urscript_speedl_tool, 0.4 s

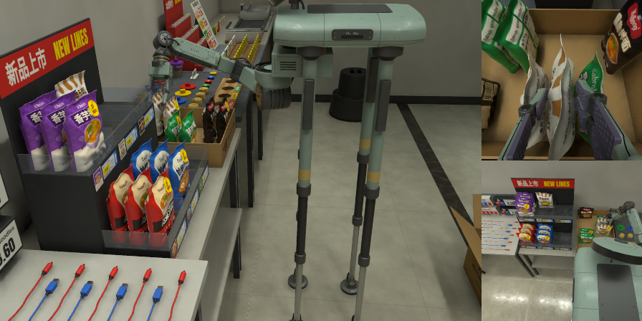R -346 609 1740, -7 81 -58, -99 0 12, 42. Base. Camera 1568, -1 46 89, 100 3 0

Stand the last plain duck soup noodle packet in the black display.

speedl(in_tool([0.191, -0.001, -0.116, 0.00, 0.00, 0.00]), a=5)
rq_move(173)
set_base([0.000, 0.000, 0.000])
